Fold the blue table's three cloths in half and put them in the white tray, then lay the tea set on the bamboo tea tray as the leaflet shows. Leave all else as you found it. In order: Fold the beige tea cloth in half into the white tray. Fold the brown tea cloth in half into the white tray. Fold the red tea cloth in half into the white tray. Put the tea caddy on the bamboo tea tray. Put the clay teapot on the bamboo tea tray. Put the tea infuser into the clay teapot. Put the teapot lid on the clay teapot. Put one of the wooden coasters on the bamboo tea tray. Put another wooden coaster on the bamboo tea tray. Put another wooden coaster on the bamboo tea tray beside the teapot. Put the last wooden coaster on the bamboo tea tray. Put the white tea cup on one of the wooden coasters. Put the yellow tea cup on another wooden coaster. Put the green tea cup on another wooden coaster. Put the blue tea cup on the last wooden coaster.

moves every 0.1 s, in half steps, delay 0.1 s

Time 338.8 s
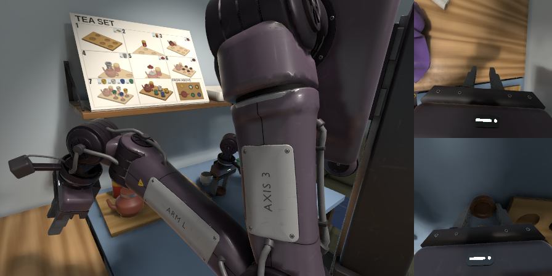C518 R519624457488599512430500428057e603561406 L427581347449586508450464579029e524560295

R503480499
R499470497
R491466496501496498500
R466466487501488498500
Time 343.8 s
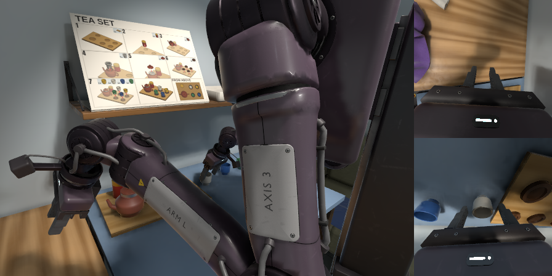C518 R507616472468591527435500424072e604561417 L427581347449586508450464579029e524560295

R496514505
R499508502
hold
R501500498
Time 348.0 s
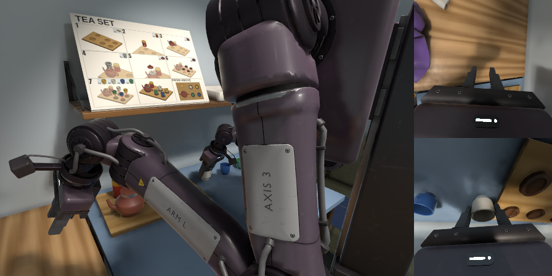C518 R502612472468591527437500422051e600562418 L427581347449586508450464579029e525560295

R426488469500482500500
R415494464500480500500
R409496463499480502500
R407498462499478502500
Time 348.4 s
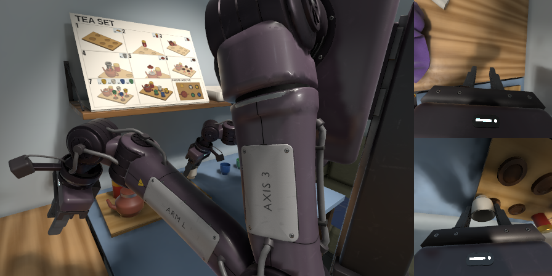C518 R486609466465591522447501415051e589563422 L427581347449586508450464579029e524560295

R409498463500478500500
R422498469502482501500
R436498475501486503500
R449502481499488502500
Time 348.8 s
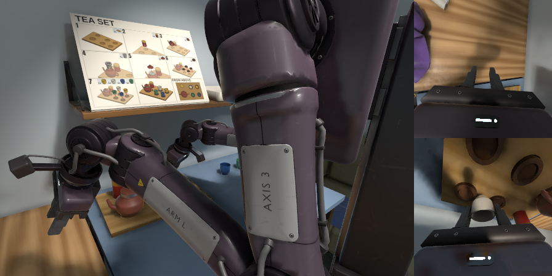C518 R466609458462591517461501408051e574562426 L426581347449586508450464579029e525560295

R459504484500490500500
R466508487500492500500
R474510490499494502500
R485510495
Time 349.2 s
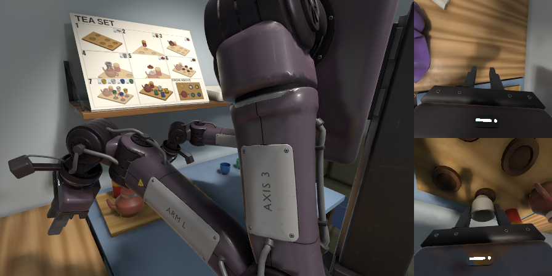C518 R455611455461591514468501405051e565561428 L427581346449586508450464579029e525560295

R493506497500498500500
R499502497
hold
hold
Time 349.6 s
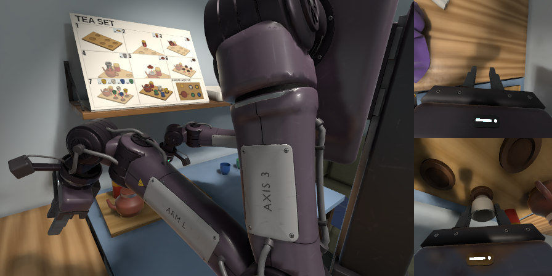C518 R453613454460591513470500405051e563560428 L427581346449586508450464579029e525560295

hold
hold
R504498502
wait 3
R502500501
R502502501
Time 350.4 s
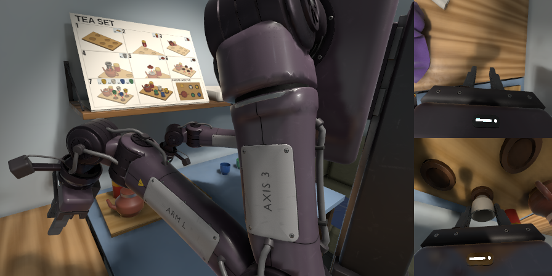C518 R453613454460591513470500405051e563560428 L427581346449586508450464579029e525560295

R502504501
R502504501
R502504501
R502506501
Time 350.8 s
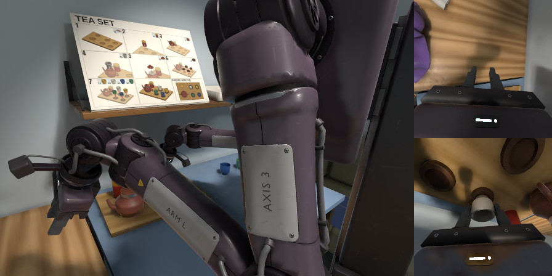C518 R453614454460591513470500405051e563560429 L427581346449586508450464579029e525560295

R502506501
R503506499
R503506499
hold
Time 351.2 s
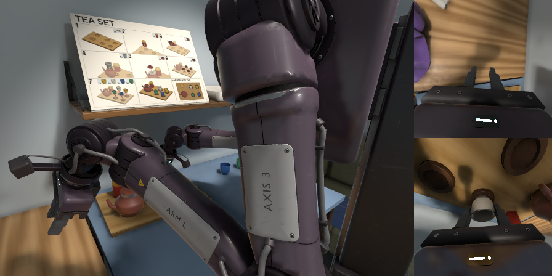C518 R453615454460591513470500405051e563560429 L427581346449586508450464579029e525560295

hold
hold
R502504496
hold
hold
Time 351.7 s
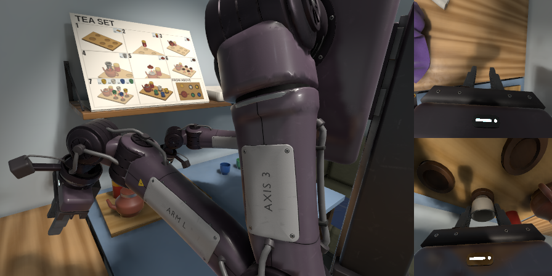C518 R453615454460591513470500405051e563560429 L427581347449586508450464579029e525560295

hold
R503504497501500498515
hold
hold
hold
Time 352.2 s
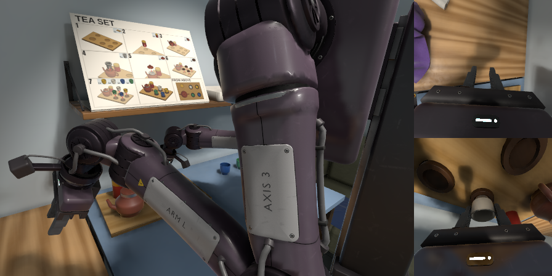C518 R453615454460591513470501405051e562560429 L427581346449586508450464579029e525560295

hold
hold
hold
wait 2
R505492498
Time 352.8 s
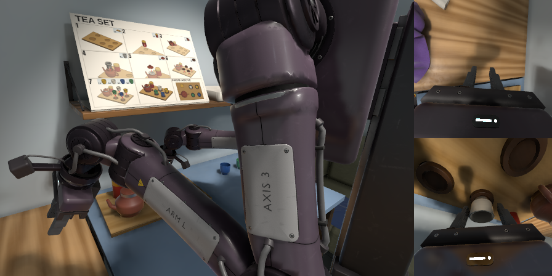C518 R453616454461591513470501405066e562560429 L427581346449586508450464579029e525560295

R511486494500500500503
R524482491
R537478491
R553480489500504500500
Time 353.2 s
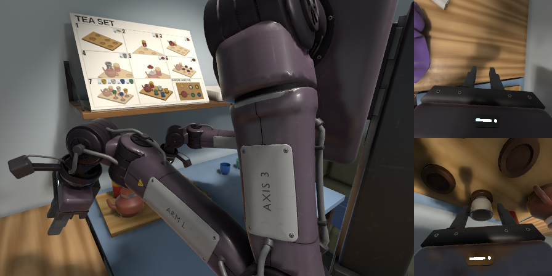C518 R455613452461591513470501405066e565561428 L426581346449586508450464579029e525560295

R567484489499508497504
R580486493497510497500
R592488500497514497500
R595494508497520497500
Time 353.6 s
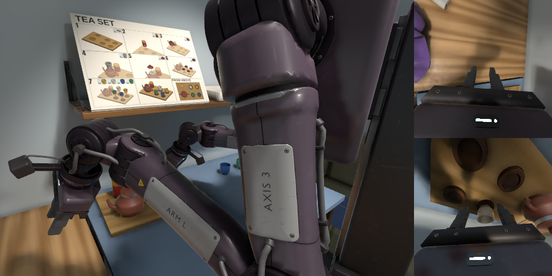C518 R469609450463592514465501406066e577563423 L427581346449586508450464579029e525560295

R593498518497522497500
R593500527497526497500
R595500532497530497500
R597498538497532497500
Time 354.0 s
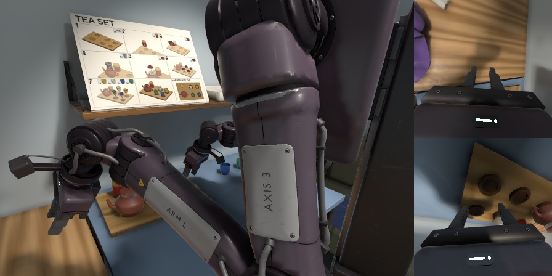C518 R490608454468593518450500413070e593563417 L427581347449586508450464579029e525560295

R598498540498532495500
R598500540498534495500
R599500543497536497500
R598500545499534497500
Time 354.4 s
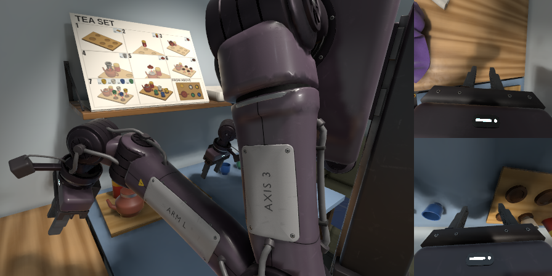C518 R512608463476594524430500429070e605561409 L427581347449586508450464579029e525560295

R596500544501534498500
R595498543501534498500
R596500544501532498500
R596500544504532500500e506488463
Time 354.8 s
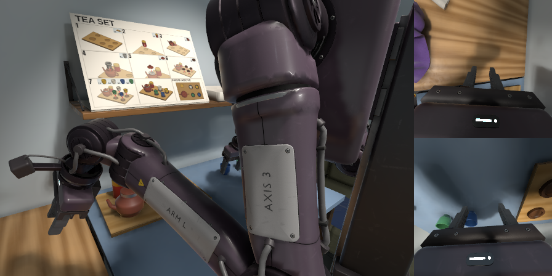C518 R533608473484595528413500450070e610558398 L427581347449586508450464579029e524560295

R598500545506532501500e504490467
R597500547506530501500e492494470
R593502547505530502503e480498476
R588502549505528502500
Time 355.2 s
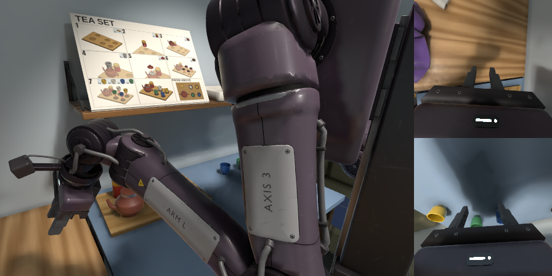C518 R555608483491594534404501472070e609556389 L427581347449586508450464579029e524560295

R584504547504524500500
R577504548504522500500
R572506550506520501500
R566512548506516501500
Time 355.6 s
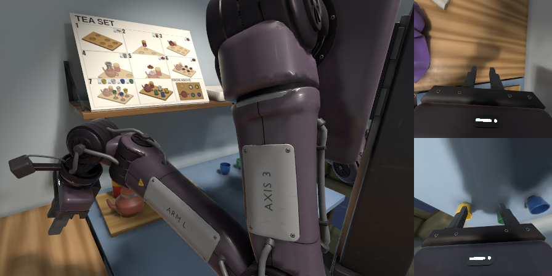C518 R573609494497592539400500491073e601558387 L427581347449586508450464579029e524560295

R557516544505512498500
R536522536
R520528529502502501497
R509528524502502501497
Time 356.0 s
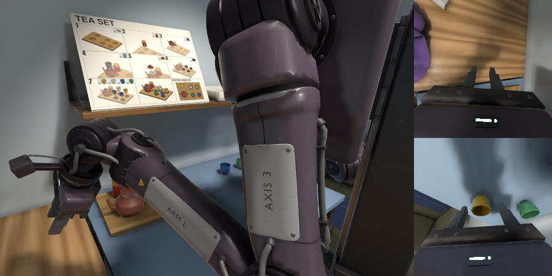C518 R585614504501591542400501500073e601560393 L427581347449586508450464579029e525560295

R502526519
R500520509
R499510502
R500502500
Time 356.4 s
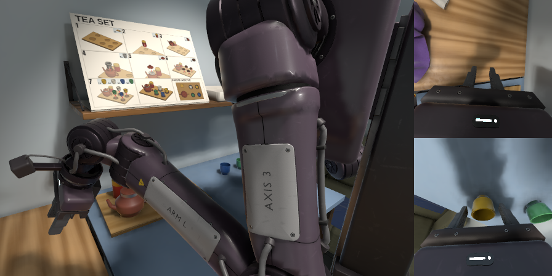C518 R586620508501591542400500501070e602560397 L427581347449586508450464579029e525560295

hold
hold
R501500498
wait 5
R499498497
hold
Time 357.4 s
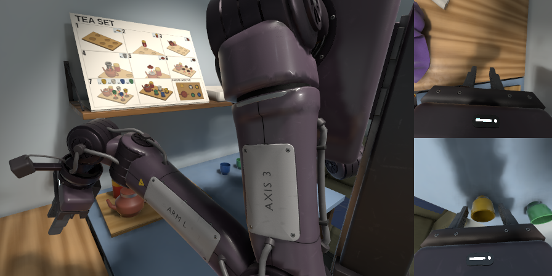C518 R586620508501591542400500501070e602560398 L427581347449586508450464579029e525560295

hold
hold
R501500498500500500495
hold
R501498498500500500495
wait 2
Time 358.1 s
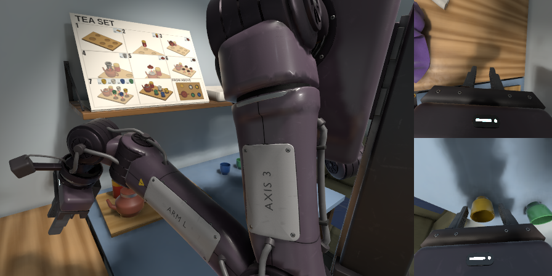C518 R586620508501591542400500501070e603560397 L427581347449586508450464579029e524560295

R501498498500500500495
hold
R502500501500500500495
R502500501500500500495
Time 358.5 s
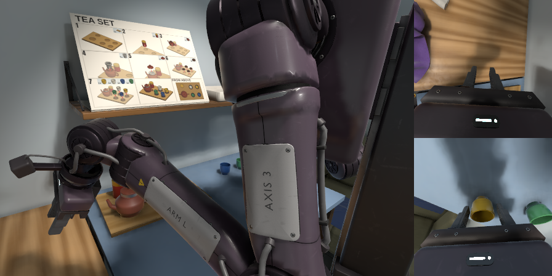C518 R586620508501591542400501501060e603560397 L427581347449586508450464579029e524560295

R501498498500500500495
R501498498500500500495
R501498498500500500495
R501498498500500500495
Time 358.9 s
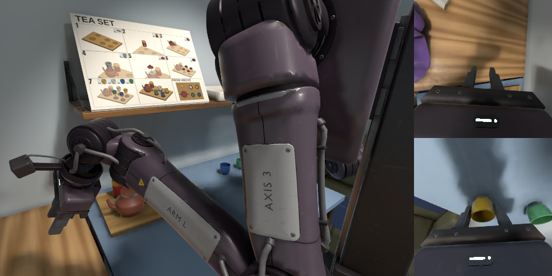C518 R586620508501591542400501501052e603560398 L427581347449586508450464579029e524560295

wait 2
R501500498500500500495
hold
R501498498500500500504
hold
R501494498
R501486498
R499476497
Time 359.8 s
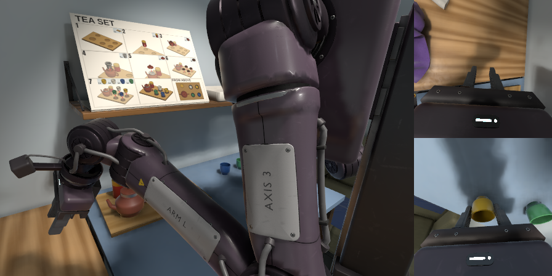C518 R586619508501591542400501501051e602560398 L427581347449586508450464579029e524560295

R496468494
R479466484500494500500
R454468470500488500500
R437474460500482500500
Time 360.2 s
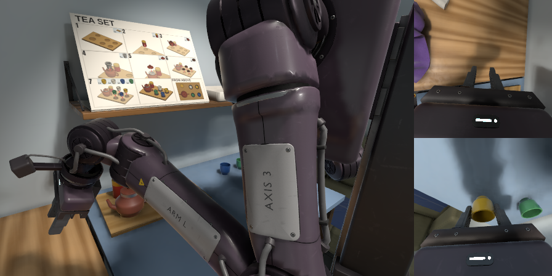C518 R582613506500591542400501498051e600561396 L427581347449586508450464579029e524560295

R431480458502478501500
R428486456502476501500
R421488455499476502500e527490495
R417490456499474502500e526492505
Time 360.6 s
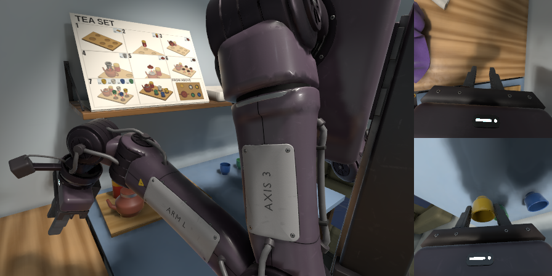C518 R566609496493591542402501481051e604558391 L427581347449586508450464579029e524560295

R415492455500472500500
R414492457500472500500
R414494457499472502500
R413496460499472502500
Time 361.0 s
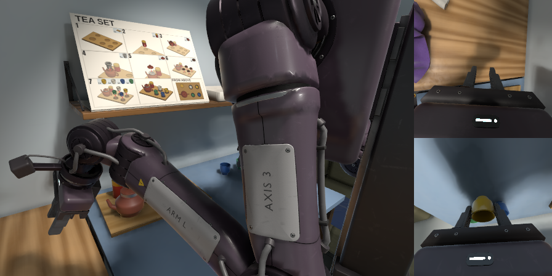C518 R547607486484591539408501461051e611557394 L427581347449586508450464579029e524560295

R411498464500472500500
R408500467500472500500
R404500469500472500500
R401500472499472502500
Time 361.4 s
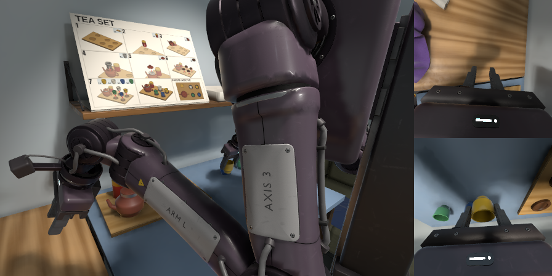C518 R526607479477591535418501442051e611558403 L427581347449586508450464579029e524560295

R399500476499472502500
R400500479500472500500
R405502481500474500500
R413502483499478502500
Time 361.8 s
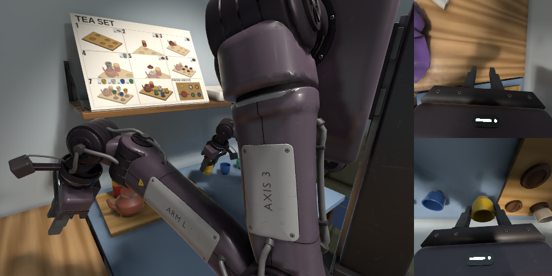C518 R503608474470591529433501426051e601562414 L427581347449586508450464579029e525560295

R422502484499480502500
R434502485500482500500
R446502489500488500500
R452504489501490503500
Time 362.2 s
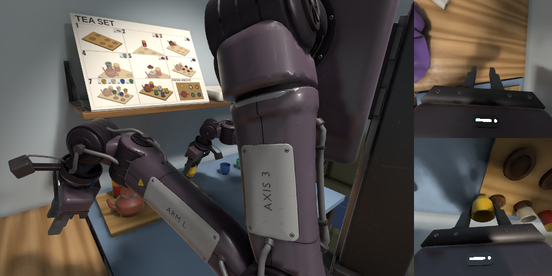C518 R487609471466591524444501417051e588564420 L427581347449586508450464579029e525560295

R457506489501490503500
R465508491500492500500
R468510492500494500500
R476508496499496502500
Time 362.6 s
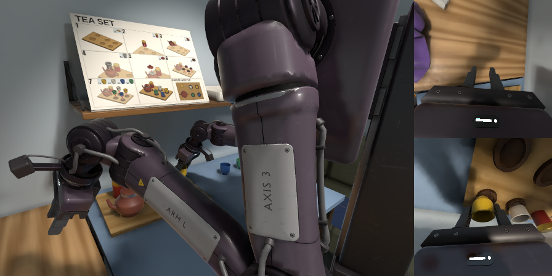C518 R477611469464591522449501414051e581563423 L427581347449586508450464579029e525560295

R486506498
R495504498500498500500
hold
hold
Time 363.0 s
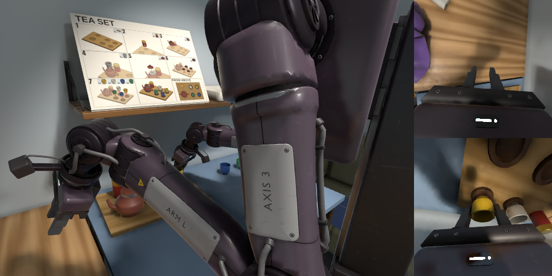C518 R474613468464591521451500413051e578563424 L427581347449586508450464579029e525560295

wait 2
R500500500
R500502500
R500504500
R501506498
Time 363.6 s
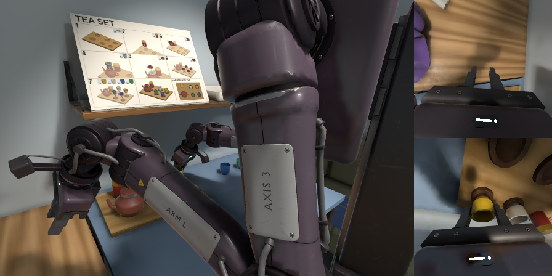C518 R474613468464591521451500413051e578563425 L427581347449586508450464579029e525560295

R503506499
R503506499
R503506499
hold
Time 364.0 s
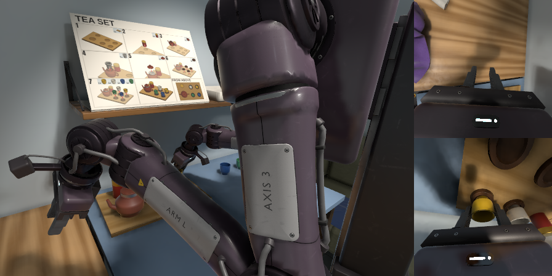C518 R474615468464591521451500413051e578563425 L427581347449586508450464579029e525560295

R502502501
hold
hold
R502502501500500500517
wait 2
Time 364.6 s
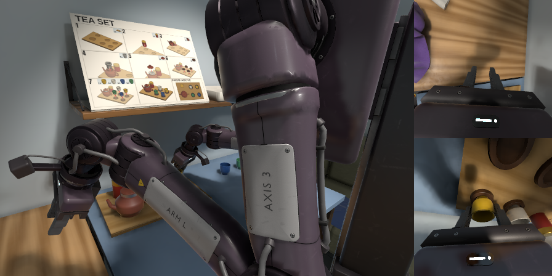C518 R474615468463591521451500413051e578563425 L427581346449586508450464579029e525560295

hold
hold
hold
hold
hold
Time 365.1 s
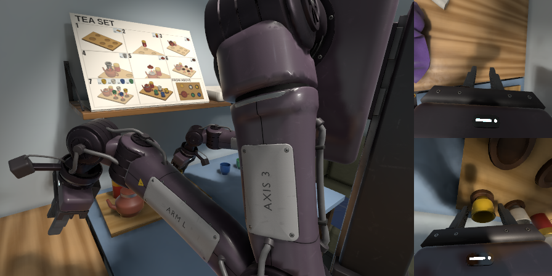C518 R474615468464591521451500413068e578563425 L427581347449586508450464579029e525560295

R506492496
R511486490
R522482486
R532480482
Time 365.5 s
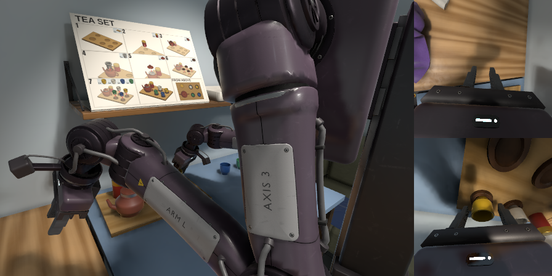C518 R475613467463591521451500413068e579563424 L427581347449586508450464579029e525560295

R543480482501502498500
R555482485499506497500
R576484497498514499500
R593488509498522499503
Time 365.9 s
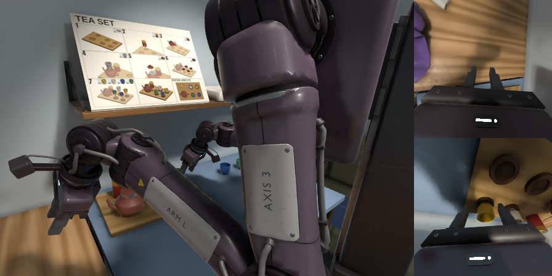C518 R486609464465591522448500415068e587564420 L427581346449586508450464579029e525560295

R592490524498524499500
R586492537500524500500
R589496545501526498500
R591496550501528498500
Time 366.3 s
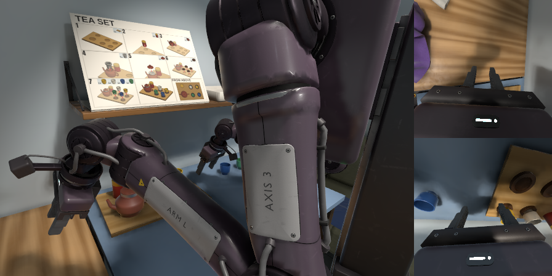C518 R506607470470591527433500426071e600562412 L427581347449586508450464579029e525560295

R591496555500530500500
R591496557500530500500
R588496558500528500500
R584498558500526500500
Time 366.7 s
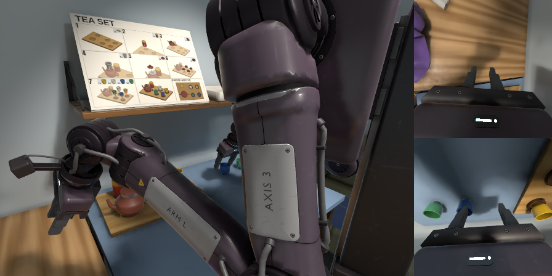C518 R526607482477591533418500442071e604561403 L427581347449586508450464579029e525560295

R579502562501526498500e486504496
R573506571503526499500
R566510576502524501500
R558516575502522501500
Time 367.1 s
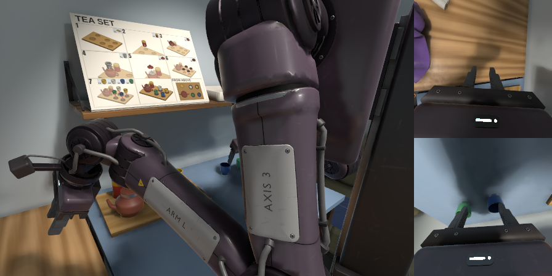C518 R543608497484591538408500460071e600562400 L427581347449586508450464579029e524560295

R542518567503516499500
R527520556503510499500
R512524545
R500530533
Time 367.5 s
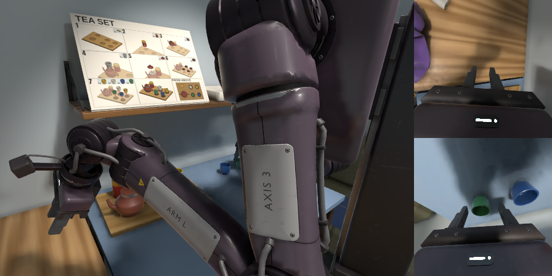C518 R551613512488591540405500470071e596563408 L427581347449586508450464579029e525560295

R496530524
R494524517
R496518509
R499510502
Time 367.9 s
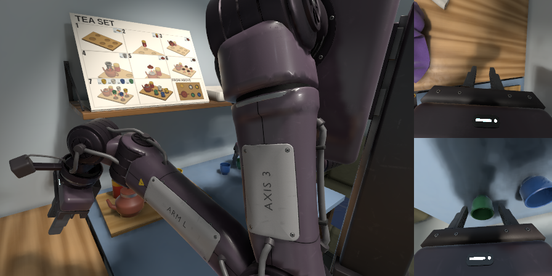C518 R550619517488591540405501470071e596563414 L427581347449586508450464579029e525560295

R501504498
R501500498
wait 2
R501498498500500500495
hold
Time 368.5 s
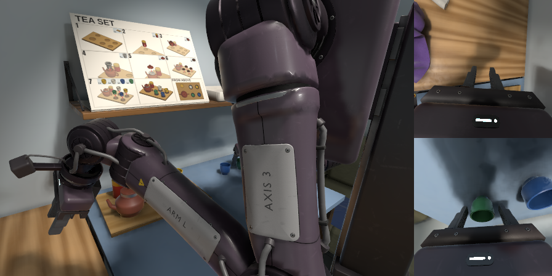C518 R550620517488591540405501470071e596563415 L427581347449586508450464579029e525560295

R501498498500500500495
hold
hold
R501500498500500500495
hold
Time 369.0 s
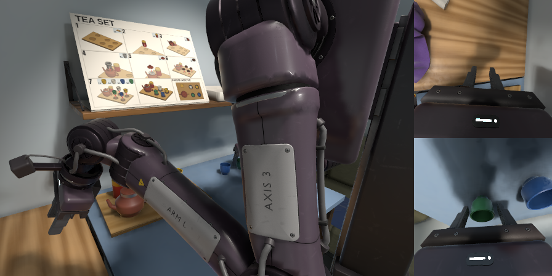C518 R550620517488591540405501470066e596563415 L427581347449586508450464579029e525560295

hold
hold
R501498498502500501495
hold
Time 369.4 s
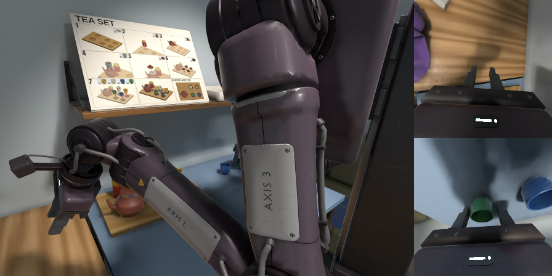C518 R550620517488591540405501470056e596563415 L427581347449586508450464579029e525560295

R503498499500500500495
hold
R500498500500500500495
hold
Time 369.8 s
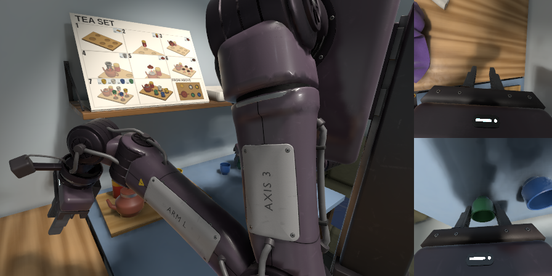C518 R550620517488591540405501470052e596563415 L427581347449586508450464579029e525560295

R501498498500500500495
R501498498500500500504
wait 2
R501488498
R502478495
R504470486
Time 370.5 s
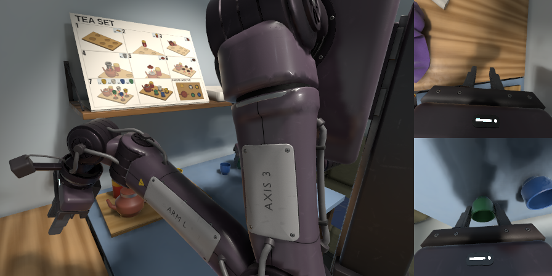C518 R550619517488591540405501470051e596563415 L427581347449586508450464579029e525560295

R504466476
R504468449500496500500
R499472425500492500500
R490476416500488500500
